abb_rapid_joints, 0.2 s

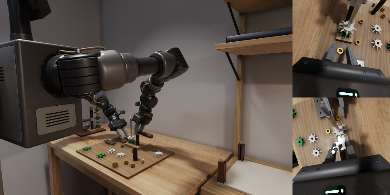R joints 99 18 -121 88 -37 12 -94, 596 -66 110, 9 41 -91, 98 -20 1, 31. L joints 81 16 -114 57 -32 42 -132, 626 56 48, -12 -70 -71, -98 17 0, 32. Torso joints 801. Base. Camera -258 -667 418, 84 53 -11, 53 -84 -2
T_ROB_R: MoveAbsJ [99.1,18.3,-120.9,87.5,-37.0,12.4,-94.2], vmax, fine, tool0;
T_ROB_R: g_MoveTo 31.2;
T_ROB_L: MoveAbsJ [81.5,16.0,-113.6,56.5,-31.7,41.8,-132.0], vmax, fine, tool0;
T_ROB_L: g_MoveTo 31.8;
Set_torso [801.4];
Set_base [0.0,0.0,0.0];

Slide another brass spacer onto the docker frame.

T_ROB_R: MoveAbsJ [99.1,18.3,-120.9,87.8,-37.1,12.3,-94.1], vmax, fine, tool0;
T_ROB_R: g_MoveTo 38.2;
T_ROB_L: MoveAbsJ [81.5,15.9,-113.6,56.5,-31.7,41.8,-132.0], vmax, fine, tool0;
Set_base [-0.1,0.0,0.0];
